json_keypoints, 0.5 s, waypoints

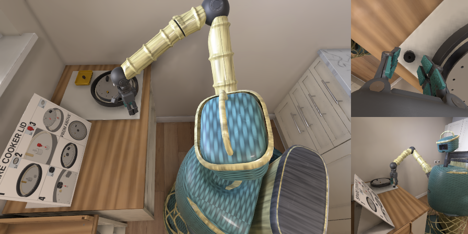R 598 -190 864, 0 0 -100, 85 -52 0, 54. Base. Camera 117 228 1672, 24 -49 -84, -89 -46 1
{"arm": {"points": [598.1, -189.6, 984.2, 566.5, -170.9, 864.1, 629.6, -209.3, 864.2]}, "base": [0.0, 0.0, 0.000]}

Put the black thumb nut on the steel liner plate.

{"arm": {"points": [597.8, -190.0, 951.2, 566.1, -171.1, 831.1, 629.0, -209.7, 831.2]}, "base": [0.1, 0.0, 0.000]}
